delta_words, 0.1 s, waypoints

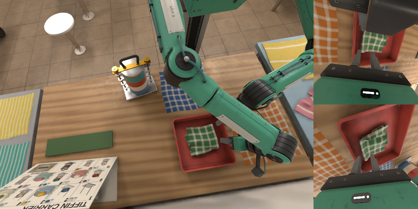R 261 652 77, -33 92 20, -94 -32 -10, 28. L 255 653 154, -30 91 -28, -94 -33 -9, 28. Base. Camera 763, -6 93 36, 100 6 0

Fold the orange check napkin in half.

R right 15 down 2 away 3 tipleft 1 L right 52 down 2 away 23 tipaway 0 open 3 B500501500
